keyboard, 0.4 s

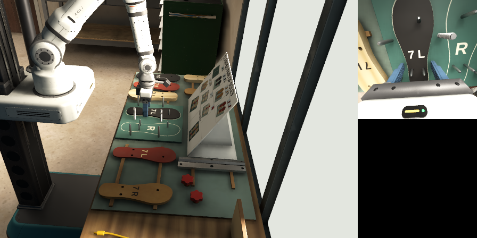R -99 771 1166, -1 100 0, -4 0 -100, 71. Base. Camera 811, 3 57 82, 100 -6 0

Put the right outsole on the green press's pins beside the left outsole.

> r55 w44 z9
